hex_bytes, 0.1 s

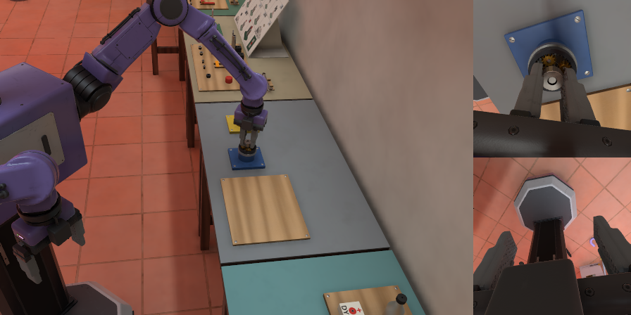R -294 712 508, 0 100 0, -53 0 -85, 94. L 98 886 1103, 0 100 0, 95 0 -31, 24. Camera 956, 5 65 75, 100 -7 0

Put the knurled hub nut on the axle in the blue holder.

800800800800800800000805806801802801AA8D9E
